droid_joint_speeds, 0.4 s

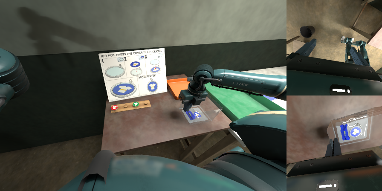R joints 75 85 -81 126 -94 86 -129, 334 -356 69, 0 0 -100, -18 -98 0, 2. L joints 101 -11 65 99 74 115 87, 353 456 301, 0 0 -100, 0 -100 0, 110. Torso joints 385. Base. Head -20 43. Camera 107 -28 469, 69 -25 -68, -34 -94 0

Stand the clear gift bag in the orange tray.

[0.05, -0.13, 0.02, 0.04, -0.12, 0.28, 0.16, 0.97, 0.00, 0.00, 0.00, 0.00, 0.00, 0.00, 0.00, 0.00, 0.000, 0.000, 0.000, 0.000, 0.00, 0.00]
